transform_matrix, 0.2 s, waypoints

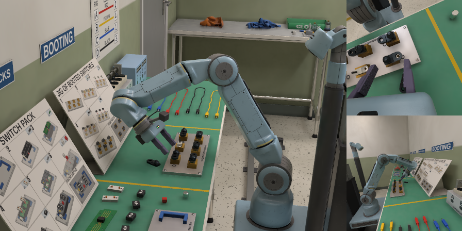R 419 132 65, -70 13 -70, 19 98 0, 61. Base. Camera 195 1543 730, 13 -92 -36, -99 -15 2
matrix: -0.687 0.186 -0.703 0.419 0.132 0.983 0.130 0.132 0.715 -0.004 -0.700 0.065; gripper: 0.061
base: 0.000 0.000 0.000

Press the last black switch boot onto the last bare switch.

matrix: -0.623 0.442 -0.646 0.459 0.306 0.897 0.318 0.123 0.720 0.001 -0.694 0.055; gripper: 0.035
